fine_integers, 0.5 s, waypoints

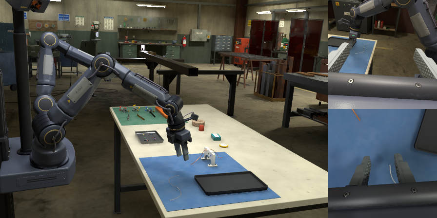R 568 -399 940, 26 4 -97, 18 -98 1, 40. L 377 70 1203, -2 -100 -7, -100 2 1, 110. Camera 17 -1517 1442, 37 90 -24, 93 -37 4
56822,-39900,94043,-30870,-2802,-4091,4000,37737,6954,120301,12467,-12645,11500,11000

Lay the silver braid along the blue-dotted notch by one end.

53027,-42192,90431,-31090,-4207,-104,4000,37756,6953,120291,12463,-12650,11507,11000
